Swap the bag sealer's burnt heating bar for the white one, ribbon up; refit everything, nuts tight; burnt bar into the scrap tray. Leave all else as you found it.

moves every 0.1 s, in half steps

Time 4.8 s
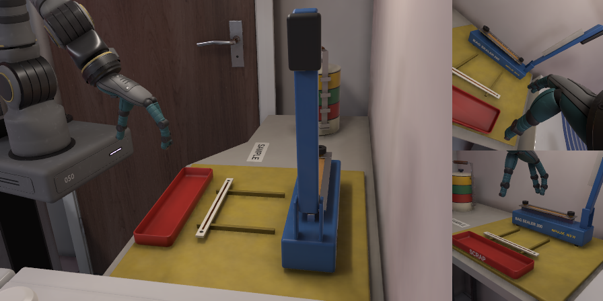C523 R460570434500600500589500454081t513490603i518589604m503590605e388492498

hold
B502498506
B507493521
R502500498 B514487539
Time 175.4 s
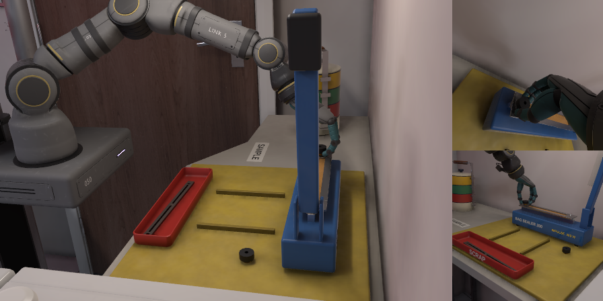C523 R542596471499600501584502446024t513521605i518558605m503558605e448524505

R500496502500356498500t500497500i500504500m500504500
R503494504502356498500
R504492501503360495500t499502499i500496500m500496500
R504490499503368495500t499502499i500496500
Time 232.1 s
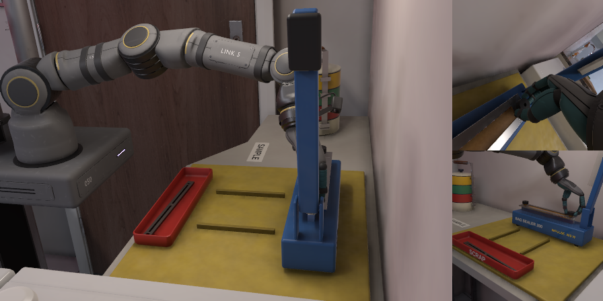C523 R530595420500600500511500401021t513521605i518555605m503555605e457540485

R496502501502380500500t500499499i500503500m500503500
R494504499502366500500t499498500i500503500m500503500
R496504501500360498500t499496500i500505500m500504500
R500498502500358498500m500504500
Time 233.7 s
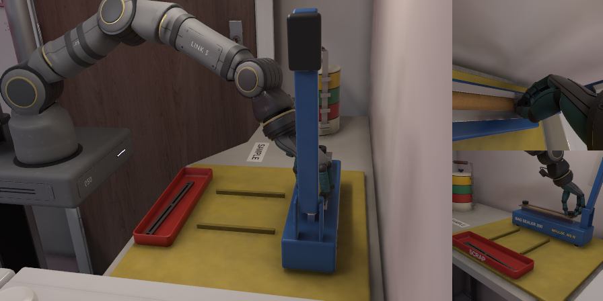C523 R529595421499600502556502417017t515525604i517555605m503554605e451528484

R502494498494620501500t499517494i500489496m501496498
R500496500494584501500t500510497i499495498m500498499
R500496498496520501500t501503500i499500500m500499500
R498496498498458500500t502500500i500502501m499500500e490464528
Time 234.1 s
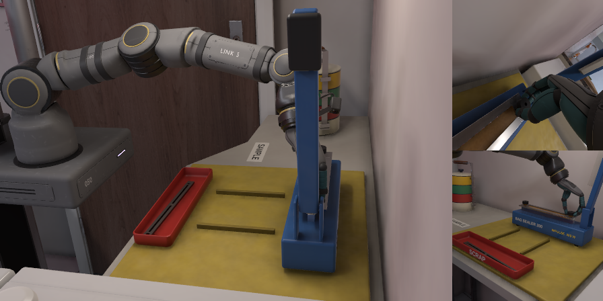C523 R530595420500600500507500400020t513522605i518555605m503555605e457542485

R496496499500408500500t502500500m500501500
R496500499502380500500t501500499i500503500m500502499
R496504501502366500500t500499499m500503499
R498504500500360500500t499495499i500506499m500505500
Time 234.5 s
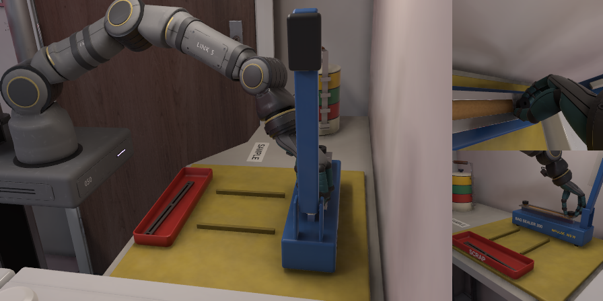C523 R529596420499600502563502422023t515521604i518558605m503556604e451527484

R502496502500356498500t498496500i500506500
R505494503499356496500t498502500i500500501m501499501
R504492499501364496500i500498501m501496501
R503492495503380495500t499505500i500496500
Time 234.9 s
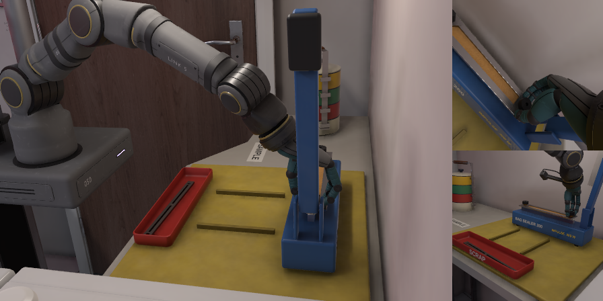C523 R529596421498600499600502494026t513520604i517560606m503558605e442525461

R499494494501448496500t499501500i500497500m500499500
R497498496502524498500t500513497i500492498m500497498
R496502499502590500500t502531488i500481493m500491496
R498502500502624502500t506544474i499472486m500485493
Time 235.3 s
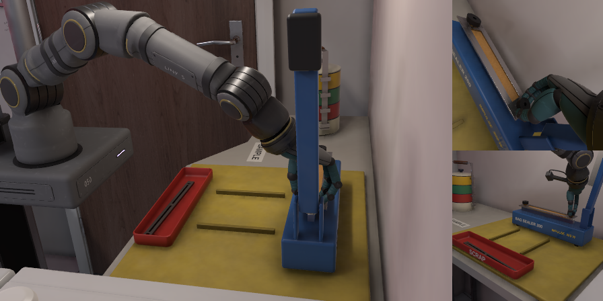C523 R529595421499600500600501499019t512523604i518555604m504554604e441525459

R498502498500638500500t506540477i499475488m500487494
R499500496500644500500t507538479m501486494
R501498494498644498500t506534483i498478491m502487495
R501494496496644499500t505529486i499480492m502489496
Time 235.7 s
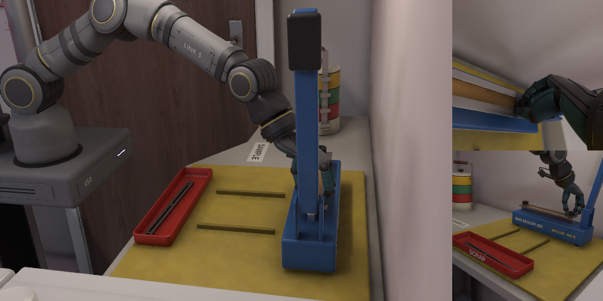C523 R529596421499600502569502427017t513525604i517555604m503554604e449525481

R501494496494632499500t503524491i500484495m501492498
R502494498494618501500t500518494i500489497m500495499
R500496498496572501500t500510498i499495499m500497499
R500498498498506500500t501501500i499501500m500500499
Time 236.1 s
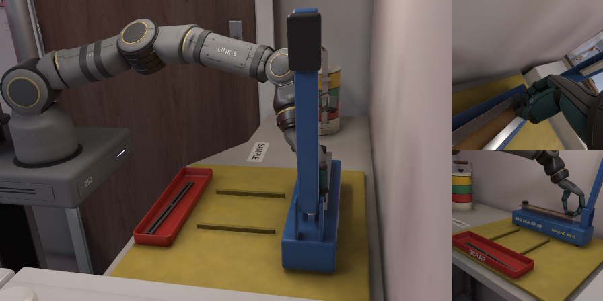C523 R530595420500600501508501400018t512523604i518554605m503554605e457541485

R498498500498444500500t502501499i499502500m500501499
R498500500500400500500t502500499i499503500m500502499e469410519
R496502501500376500500t501500499i499503500m500502500
R496504499500364500500t500499500i500503500m500502500
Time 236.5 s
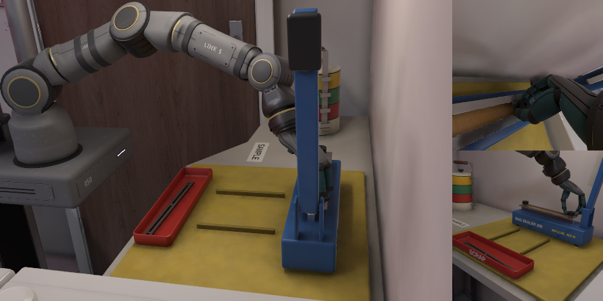C523 R529595421499600501550501413023t515521604i517557605m503556604e453530487

R498502500500358500500t499495500i500506500m500505501
R502496502500358498500t499496500i500507500m500504501
R504494501500358498500t498503501i501499501m500498501
R504494499501366496500
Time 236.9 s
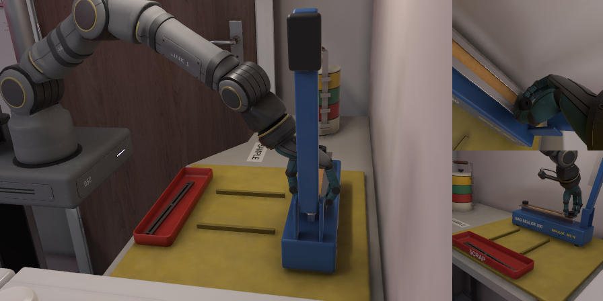C523 R529596421498600500595502468030t514518604i517562605m503559605e442523465

R501494494503390495500t499505500
R499496494503462495500t500501500i500495500m500498500
R497498494502540498500t500512497i499494498m500497499
R498500500502600500500t501524492i499487496m500494497
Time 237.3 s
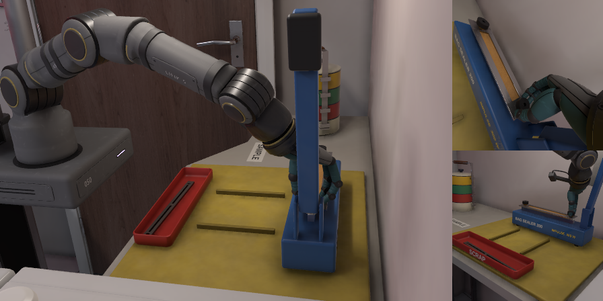C523 R530595421500600499599500517024t514520605i518557606m503555605e441528456

R496502501500628502500t503532487i499483493m501491496
R498502498500640500500t504526490i500487495m501493497e551482646
R499500496500644500500t504525490i500485495m501491497
R501496496498644498500t504523491
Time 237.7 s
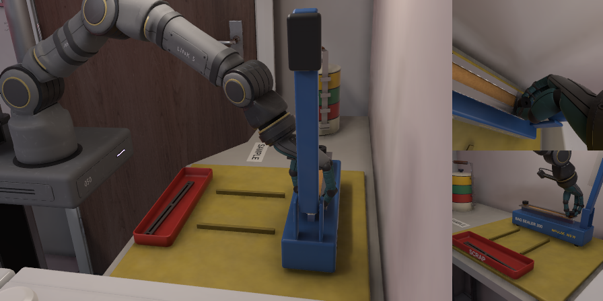C523 R529596421499600502579502439017t513525604i519556605m504555604e447523477

R502494498496640499500
R502494498494628499500t502521493i498487496m500492498
R502494498494614501500t502517494i498491497m500495498
R500496500496582501500t501513496i498494498m500497499
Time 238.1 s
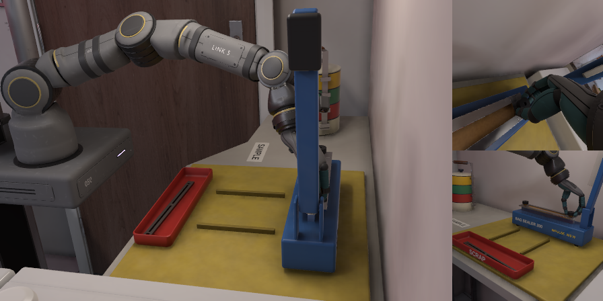C523 R529595421500600501516501401018t513523604i518555605m504554605e456539487

Rt502510497i499497499m500498499
R498498500498518500500t502507498i500498499m500499499
Rt502507499m500498499
Rt502510498i500494499m500496499
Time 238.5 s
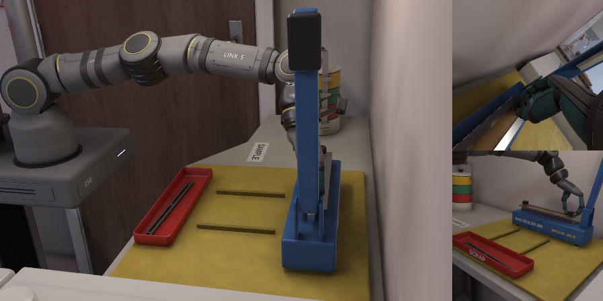C523 R529595421500600500496500400020t513523604i518556605m503555605e457546482

Rt503517495i499490497m500494498
R500496498500492500500t502513496i499492498m500495498
R500496498500462500500t500503499i500499499m500499499
R500496498500430500500t500499500i500502500m500502500
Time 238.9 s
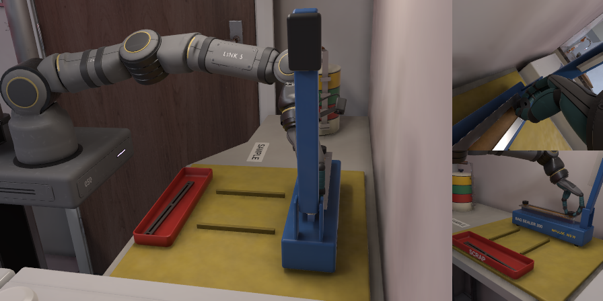C523 R530595420500600500502500400019t513523604i518555605m503554605e457544484

R498498500500398500500t500498500i500503500m500503500
R496502499502378500500i500504500m500503500
R496504501500366500500t499498499i500504500m500503500
R498502500500360500500t499502500i500500501m501498501
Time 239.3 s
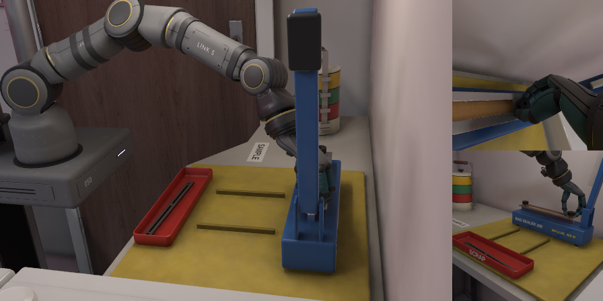C523 R529596420499600501562502422025t513520604i518559604m503558605e451527484

R502496502498366498500t499501500i500498501
R502494502500382498500t499500500
R505494505501448496500t500499500i500495500
R505496509502522498500t502519495i500488497m501493497
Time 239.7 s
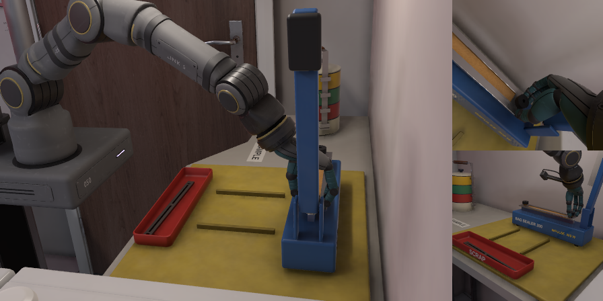C523 R529596420499600499597501476023t512521604i518558606m503555606e442522464

R501500504502588500500t505537483i499477491m500487494
R500502500502622500500t504534485i499481492m500488494
R500498498500638500500t504528488i499483493m501489495e567568635
R502494498498642498500t503523492i500486495m501491497
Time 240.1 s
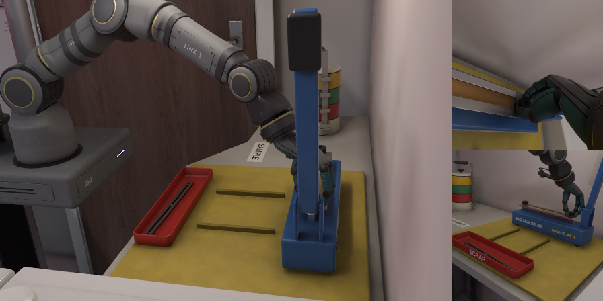C523 R529596421499600502568502426017t512525604i517556605m503554605e450525481

R502494498496630499500t502519494i500488497m501493498
R504494499494616499500t502515496i499492498m500495499
R502496500496570501500t501508498i499496499m500497499
R500496500496506501500t502501500i500501500m500500499
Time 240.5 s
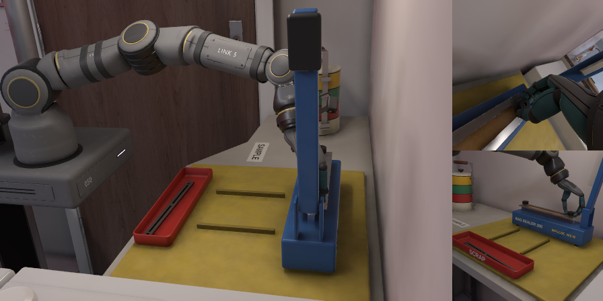C523 R530595420500600501507501400019t510523605i518554605m503554606e457542485

R498496500500446500500t502500500i500502500m500501499
R498498498500402500500t502500500i500502500
R496502499502376500500t501500500i500503500m500502500
R496504499500364500500t500499499i500503500m500503500
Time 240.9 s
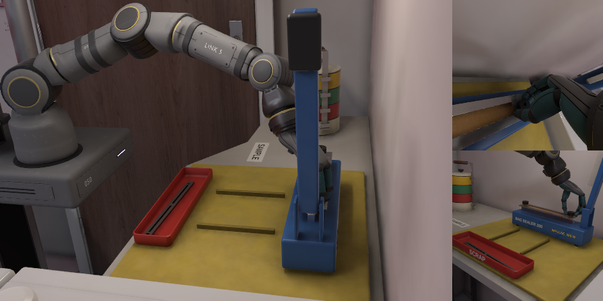C523 R529595420499600501549502413023t513521605i518557605m503555605e453530487

R498500500500362498500t500502499i500498500m500499500
R502496502498368498500t501513497i499493499m500496499
R505494503499392496500t503530489i499482494m501489496
R502496502500462498500t506543476i499471487m501485494
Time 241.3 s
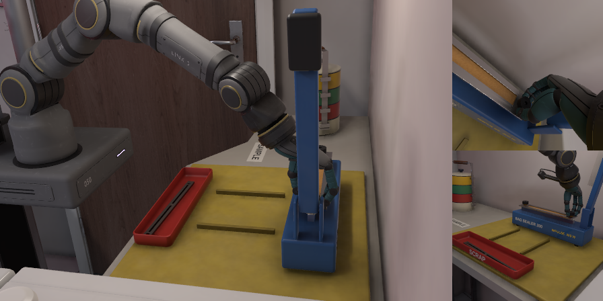C523 R529596421498600500593501464020t513524604i517557605m503555605e443522467

R502496500502538498500t506543473i499471486m501485493
R502498500500598500500t505539479i499475489m501488495
R502498498500628500500t505533484i499480492m501490496
R501494496498640498500t505526489i498485494m501492497
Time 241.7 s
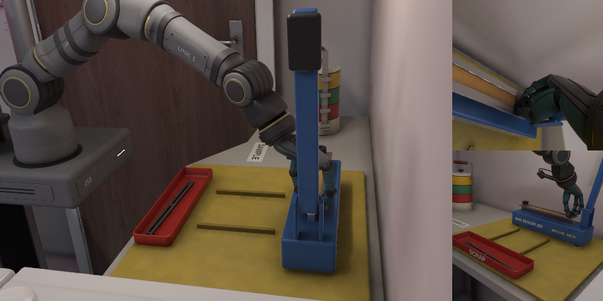C523 R529596421499600501579502438016t511526604i520555605m503555605e447523477

R502494498496640499500t505518494i498490497m500494498
R504492497496628499500t504513496i498493498m500496499
R504494497496612499500t502509498i499495499m500498500
R502494498496558499500t501505499i500498500m500499500
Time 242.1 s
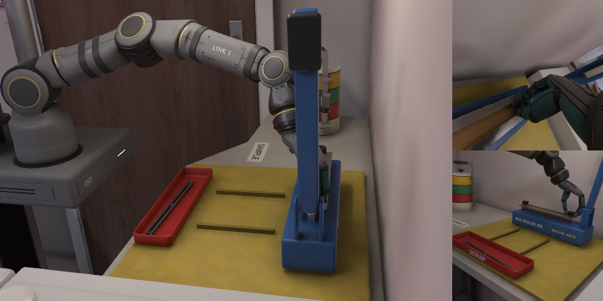C523 R530596421500600502516502401019t512524605i518555605m503555605e456539486

R500496498496494501500t500501500i501500500m500500499
R498496498498436500500t501501500i501502500m500501500e485442535
R498498498500396500500t501500500i500502500m500502500
R496500499500374500500t501500499i500503500m500503500
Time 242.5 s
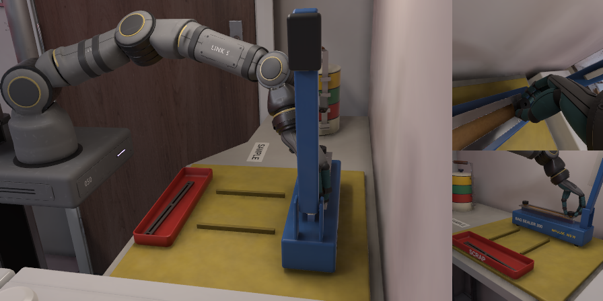C523 R530595421500600501535501406022t512521605i519557605m503556605e455534488

R496502499500362500500t500498499i500504500m500504500
R500498500500362498500t500503499i499499500m501500500
R502496502499370496500t501513497i499493499m500495499
R505494503499400496500t503531488i499481494m501488496
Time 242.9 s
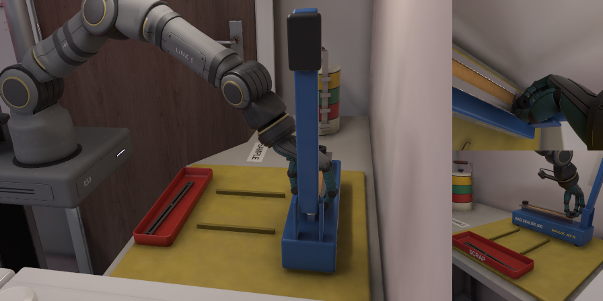C523 R529596420498600500591502459022t513523604i518558605m503558605e444522470

R505494505499460496500t507544473i499470486m501483493
R504496501500526498500t509547468i499467483m501484493
R503498504502582500500t508543473i498471486m501488494
R502498502502616500500t508538479i499475490m501491496
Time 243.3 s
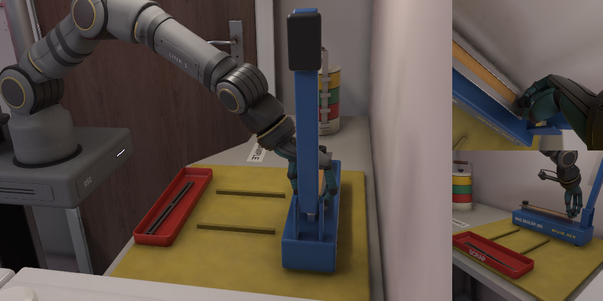C523 R529596420499600500592501461015t509526604i518556605m503553604e444521470

R502496500500632500500t509532484i499480492m500493497
R504494499498630498500t511524490i497485495m500494498
R504492499496612499500t511517495i497490497m500496499
R504494499494584499500t511511498i497494499m500498500
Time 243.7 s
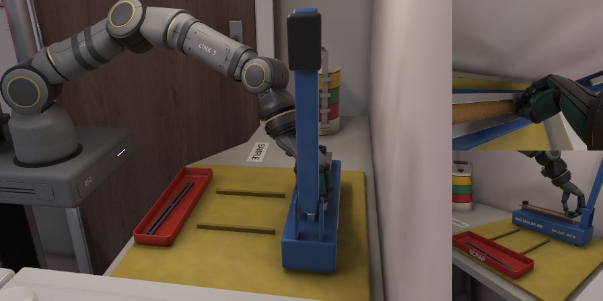C523 R529596421500600502543502410017t508525604i519556605m503554604e454531488

R502494500496550501500t509509498i498496499m500499500
R502496500t507507498i499498499m499500500
Rt504506498i499498499
Rt503504499i500498500m500500499
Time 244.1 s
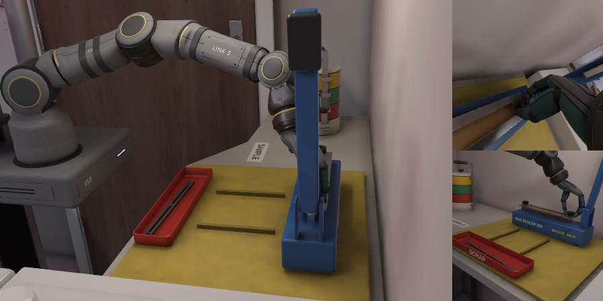C523 R529596421500600500523500403020t512524604i518557605m503556605e456537488

Rt503508498i500496499m501498499
R500496498500502498500t504514496i500492498m501496499
R502496498500526498500t505523492i499487496m501493498
R502496498500554500500t505525490i499486495
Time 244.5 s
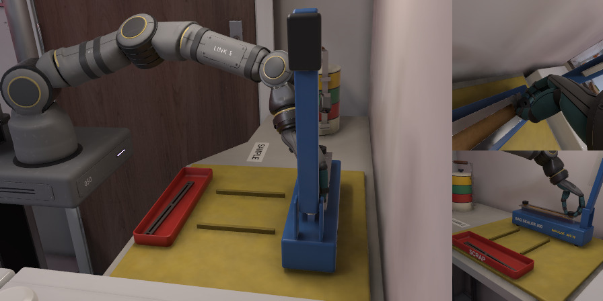C523 R529595421500600500516500401019t512524604i518556605m504555605e456538488

R502498498500554500500t505524491
R500498498500536500500t506522493i499489497
Rt508520494i499491498m500494498
Rt508517495i499493498m500495498
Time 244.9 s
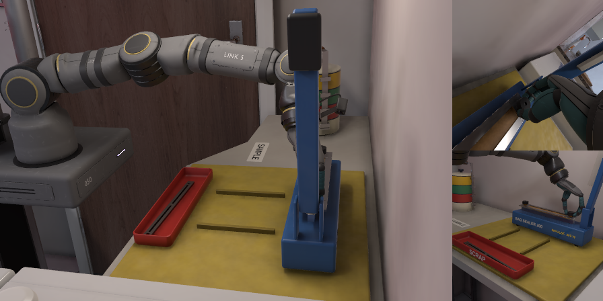C523 R530595421500600500496500400019t510524604i517556605m504556605e457546482

Rt508513497i500495499m500497499
Rt508510497i500497499m500498499
R500498498500492500500t505506499i500498500
R500498498500470500500t500501500i500499500m500499500
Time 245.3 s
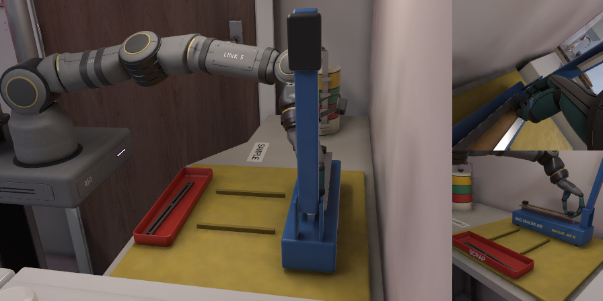C523 R530595421500600500499500400020t511523605i518556605m504556605e457545482

R500496498500440500500t499500500i499500500m500501500
R498498498500404500500t499500500i500501500m500502500
R496502499500378500500t500499499i500503500m500503500
R496504501500364500500t500499499i500504500m500503500
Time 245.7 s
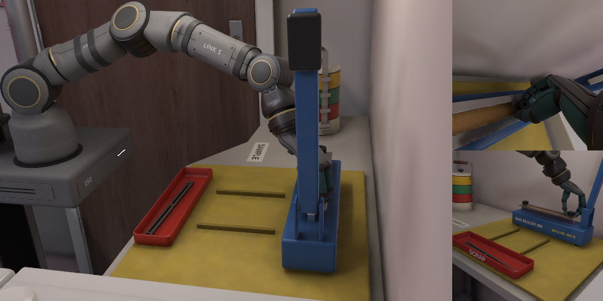C523 R529596420499600501552502414025t510520605i518558605m504558605e454532487

R498500500500368498500t503505499i500499500m500499500
R500496502498386498500t503514497i500492498m500496499e445452393
R502494502497426496500t505530489i500480494m500490497
R502496500500492498500t507544475i499470487m500485494
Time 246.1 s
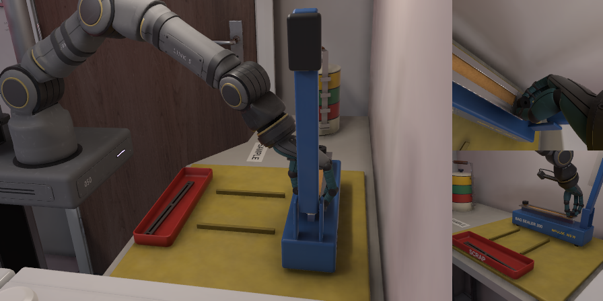C523 R529596420499600499591500458018t512525604i518556605m503554604e445521472

R502498500502554500500t507544472i499469485m501486494
R502498502502602500500t506540477i498473488m501490496
R504496499500622500500t506533483i498478491m501493497
R504494499496620499500t508526489i498483494m500494498
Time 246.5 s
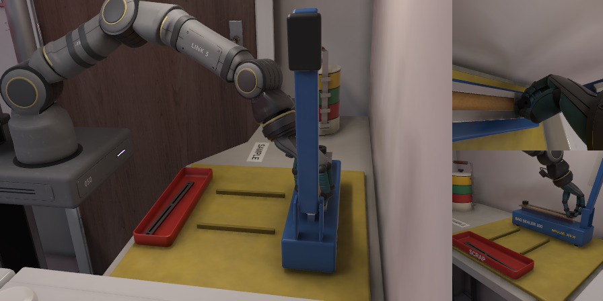C523 R529596421499600502556502417016t505526603i517555605m504555604e451526484

R502494500496600499500t511519494i498488496m500496499
R500494498496564501500t511513497i501493498m500499500
Rt512509498i500495499
R500496498498510500500t511508499i499497499m500499500
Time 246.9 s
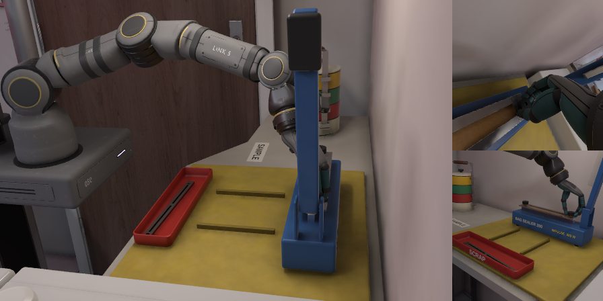C523 R530596421500600501524501403019t510524604i519555605m504556605e456537488

Rt507506499i499498500m500499500
Rt505505499i499498499
R498496498500502500500t504505499i499499499m500500499
R500496498500526500500t503504499
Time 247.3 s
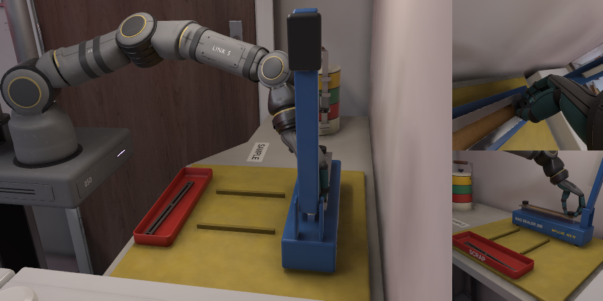C523 R529595421500600500523500403021t512523605i518556605m504556605e456537489

R502496498500554500500t503505499
R502500498500556500500t503510498i500495499m500498500
Rt503518495i500491498m500496499
Rt503526490i500486496m500492498
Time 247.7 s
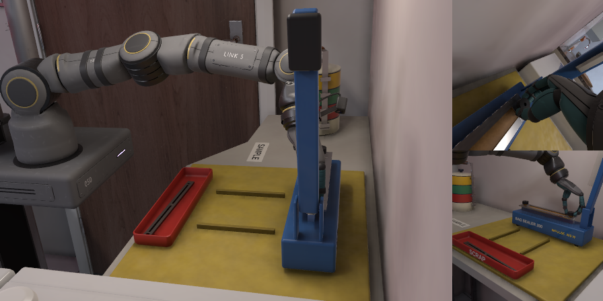C523 R530595421500600500497500400019t512524605i518555605m503556605e457545482

R498500498t504527489i499486495m500492497
R498500498t503524491i499488496m500493497
Rt503520493i499490497m500495498
Rt502517495i499491498m501496499
Rt501511497i499495499m500497499
Rt500502500i500499500m500499500
Rt500499500i500500499m500501500
Rt500499500i500501500
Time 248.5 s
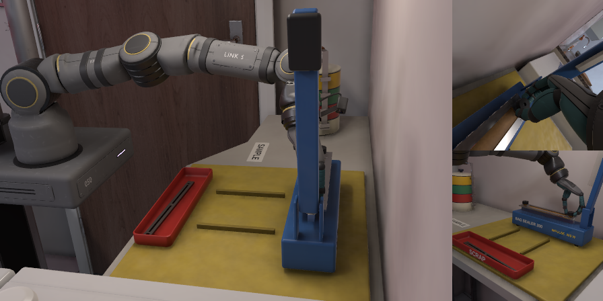C523 R530595421500600500496500400021t512522605i518556605m503556605e457546482

Rt500499500i500502500m500502500
Rt500499499i500503500m500503500
Rt500497499i500505500m500503500
Rt500497499i500503500
Ri500501500
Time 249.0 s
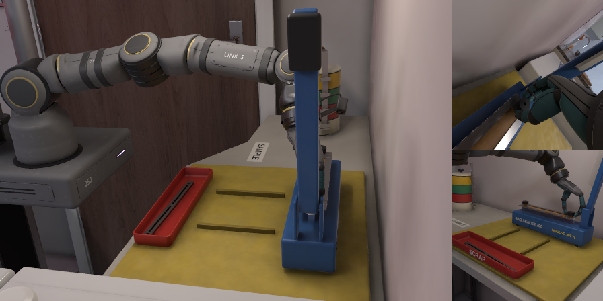C523 R529595420500600500496500400028t512520604i518560605m503559605e457546482

Rt500498500m500501500
Rm500501500
Ri500501500
R498492500t501499500
R496474503
R493456509500494500500
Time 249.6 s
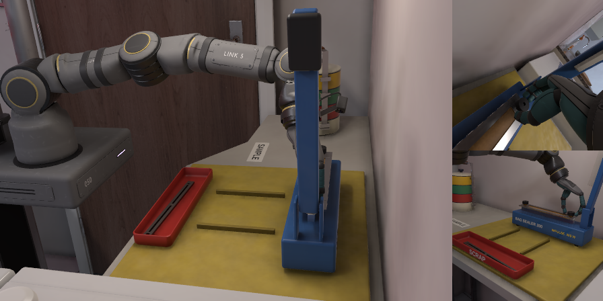C523 R529594421500600500496500400031t512517604i518561605m503561605e457545482

R482448525500480500500
R470450543500466500500t500496500i500505500m500505500
R458454557500456500500t500490500i500510500m500511500e460400607
R451460562500452500500t500485500i500515500m500516500e446402595
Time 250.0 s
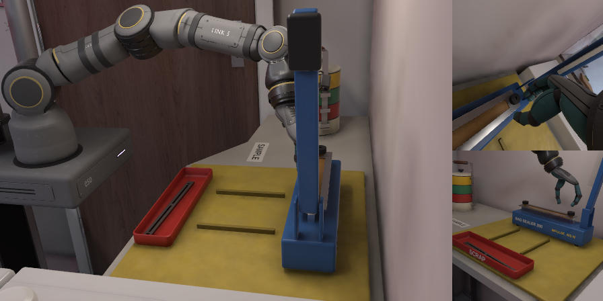C523 R526585427501600500512500401038t513514604i518565605m503565605e454532495

R445468561500452502500t500482500i500517500m500518500e435406577
R441474562500452502500t500481499i500516500m500518500e425408554
R438478560500452502500t500485499i500513499m500514500
R436480560500452502500i500508499
